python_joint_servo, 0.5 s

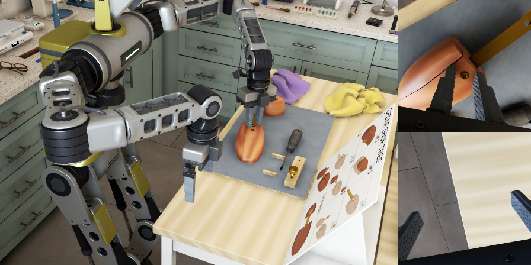R joints 106 57 -101 115 -81 88 -124, 398 -233 160, 0 0 -100, 0 100 0, 110. L joints 104 50 -117 110 -87 71 -163, 414 215 70, 0 0 -100, 65 76 0, 22. Torso joints 434. Base. Camera 684 -1082 876, -27 79 -55, 94 35 4
right.servo_j([1.852, 0.999, -1.769, 1.999, -1.417, 1.544, -2.158])
right.gripper.move(0.110)
left.servo_j([1.816, 0.866, -2.046, 1.928, -1.518, 1.245, -2.838])
left.gripper.move(0.022)
torso.move(0.434)
base.move(0.000, 0.000, 0.000)

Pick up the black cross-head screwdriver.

right.servo_j([1.850, 0.999, -1.770, 1.999, -1.419, 1.542, -2.159])
left.servo_j([1.873, 0.786, -2.031, 1.757, -1.340, 1.403, -2.689])
left.gripper.move(0.059)
torso.move(0.435)
